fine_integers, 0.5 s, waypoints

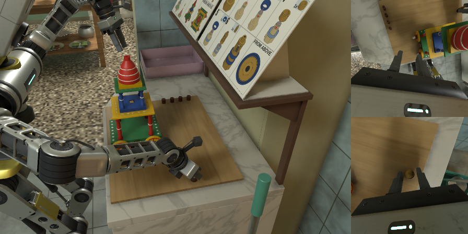R 629 -225 49, 46 33 -82, 59 -81 0, 36. L 406 197 345, 32 -11 -94, -35 -94 0, 36. Base. Camera 491 -916 775, 9 81 -58, 99 -12 -1
62939,-22470,4896,-26974,-8740,-8478,3580,40587,19740,34500,29919,-5338,5224,3607,0,0,0

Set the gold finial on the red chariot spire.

62939,-22470,5296,-26918,-8848,-8482,880,40613,19709,34579,29918,-5337,5223,3607,-36,3,-2
